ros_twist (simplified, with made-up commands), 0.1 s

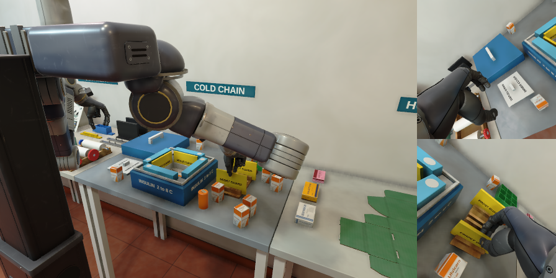R 508 -209 98, 0 0 -100, 100 -1 0, 3, tips 15 37 123, 23 55 125, 6 56 124, -10 40 58, -21 40 53. L 383 389 252, 0 0 -100, -100 0 0, 48, tips 15 -15 124, 23 -78 125, 6 -78 125, -10 -40 66, -21 -39 60. Base. Camera -312 -538 589, 82 44 -36, 47 -88 0

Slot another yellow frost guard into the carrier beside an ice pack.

right_twist: {linear: {x: 0.001, y: -0.002, z: 0.097}, angular: {x: 0.00, y: 0.00, z: 0.00}}
right_gripper: {position: 0.000}
right_thumb: {thumb_x: 0.000, thumb_y: 0.000, thumb_z: 0.000}
right_index: {index_x: 0.000, index_y: 0.000, index_z: 0.000}
right_middle: {middle_x: 0.000, middle_y: 0.000, middle_z: 0.000}
right_ring: {ring_x: 0.000, ring_y: 0.000, ring_z: 0.000}
right_little: {little_x: 0.000, little_y: 0.000, little_z: 0.000}
left_twist: {linear: {x: 0.000, y: 0.000, z: 0.000}, angular: {x: 0.00, y: 0.00, z: 0.00}}
left_gripper: {position: 0.048}
left_thumb: {thumb_x: 0.000, thumb_y: 0.000, thumb_z: 0.000}
left_index: {index_x: 0.000, index_y: 0.000, index_z: 0.000}
left_middle: {middle_x: 0.000, middle_y: 0.000, middle_z: 0.000}
left_ring: {ring_x: 0.000, ring_y: 0.000, ring_z: 0.000}
left_little: {little_x: 0.000, little_y: 0.000, little_z: 0.000}
cmd_vel: {linear: {x: 0.000, y: 0.000}, angular: {z: 0.00}}
